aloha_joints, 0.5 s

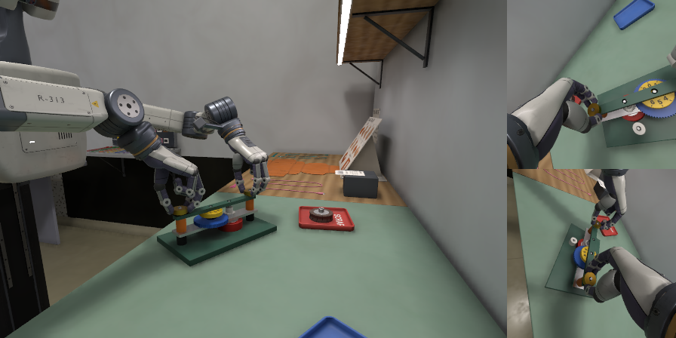R joints 92 45 -96 117 67 -54 38, 508 -72 921, 0 0 -100, 75 67 0, 23, tips 12 29 124, 24 65 125, 7 68 126, -10 40 59, -21 40 54. L joints 75 34 -72 95 57 -69 36, 627 88 921, 0 0 -100, -91 41 0, 22, tips 19 -29 124, 24 -65 125, 5 -66 125, -10 -40 61, -21 -40 55. Torso joints 638. Base. Camera 781 -603 1121, -20 96 -20, 98 20 0
[1.303, 0.595, -1.265, 1.660, 0.990, -1.209, 0.630, 0.23, 0.019, -0.029, 0.124, 0.024, -0.065, 0.125, 0.005, -0.066, 0.125, -0.010, -0.040, 0.061, -0.021, -0.040, 0.055, 1.599, 0.785, -1.674, 2.046, 1.168, -0.950, 0.670, 0.24, 0.012, 0.029, 0.124, 0.024, 0.065, 0.125, 0.007, 0.068, 0.126, -0.010, 0.040, 0.059, -0.021, 0.040, 0.054, 0.638, 0.000, 0.000, 0.000]

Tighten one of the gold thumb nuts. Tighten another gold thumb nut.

[1.303, 0.587, -1.213, 1.422, 1.547, -1.130, -0.378, 0.07, 0.013, -0.048, 0.118, 0.022, -0.051, 0.121, 0.005, -0.056, 0.121, -0.010, -0.040, 0.058, -0.021, -0.041, 0.052, 1.532, 0.624, -1.603, 2.104, 0.869, -1.471, 1.497, 0.07, 0.020, 0.050, 0.117, 0.023, 0.058, 0.123, 0.006, 0.055, 0.121, -0.010, 0.041, 0.057, -0.021, 0.041, 0.051, 0.638, 0.000, 0.000, 0.000]
